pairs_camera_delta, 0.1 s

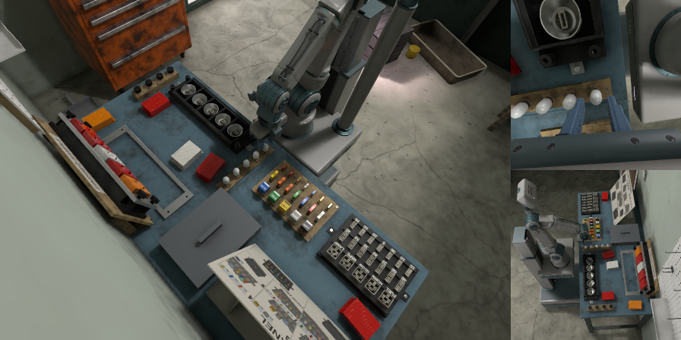R 35 -92 967, -5 46 89, 77 -55 33, 32. Base. Camera 873, 5 -47 -88

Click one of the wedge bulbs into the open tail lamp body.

position x=-1 y=+7 z=+13 rotation rx=-0.1 ry=+0.0 rz=-0.1 | base forward=+0 left=+0 turn_left=+0.0
